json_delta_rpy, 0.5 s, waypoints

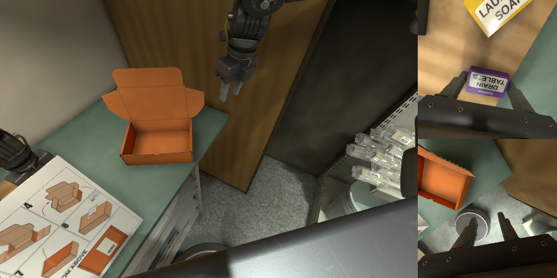R 543 -183 1028, 7 10 -99, 43 -90 -6, 43. L 498 434 804, 0 0 -100, 83 -56 0, 81. Base. Camera 123 -17 1388, 59 -14 -80, -23 -97 0

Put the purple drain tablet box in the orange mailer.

{"right": {"position": {"x": 0.3, "y": 0.3, "z": -0.2}}, "left": {"position": {"x": 0.9, "y": -1.1, "z": 39.8}, "grip": 0.58}}
